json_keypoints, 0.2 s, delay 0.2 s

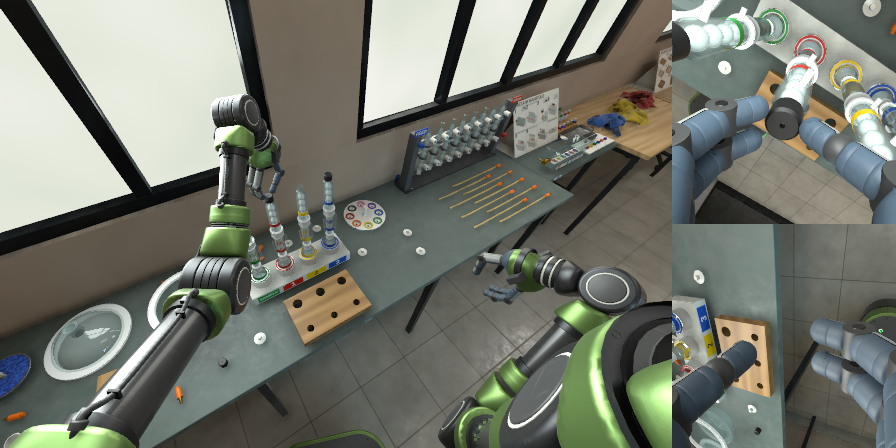R 388 -432 1108, 36 17 -92, -84 -37 -40, 34, tips 0 -26 145, 12 25 147, -12 25 146. L 716 62 1188, -12 12 -99, 70 -69 -17, 21, tips 0 18 143, 12 -18 146, -12 -21 146. Base. Camera 113 -16 1691, 66 -12 -74, -18 -98 0
{"right": {"points": [344.6, -452.6, 1218.0, 410.9, -421.9, 1119.1, 365.6, -442.2, 1097.3], "thumb": [0.0, -26.3, 145.2], "index": [11.5, 25.1, 146.7], "middle": [-11.5, 25.0, 146.4]}, "left": {"points": [730.5, 48.1, 1306.3, 730.0, 48.2, 1184.6, 701.2, 76.4, 1191.6], "thumb": [0.0, 18.4, 143.1], "index": [11.5, -18.0, 146.2], "middle": [-11.5, -21.1, 145.7]}, "base": [0.0, 0.0, 0.000]}

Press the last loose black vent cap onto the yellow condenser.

{"right": {"points": [344.1, -452.6, 1218.1, 410.5, -422.0, 1119.1, 365.1, -442.4, 1097.3], "thumb": [0.0, -26.4, 145.2], "index": [11.5, 25.0, 146.6], "middle": [-11.5, 24.8, 146.4]}, "left": {"points": [676.7, 79.1, 1341.9, 696.0, 66.5, 1221.0, 656.8, 103.5, 1223.0], "thumb": [0.0, 24.8, 144.4], "index": [11.5, -25.1, 146.5], "middle": [-11.5, -25.5, 146.1]}, "base": [0.0, 0.1, 0.000]}
